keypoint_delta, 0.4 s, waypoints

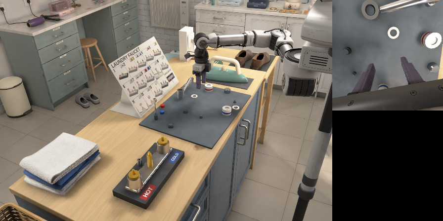R 140 725 1373, 1 100 0, 47 0 88, 56. Base. Camera 838, -3 54 84, 100 5 0

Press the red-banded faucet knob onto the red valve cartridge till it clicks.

R553553620501500500501501500 B500500500
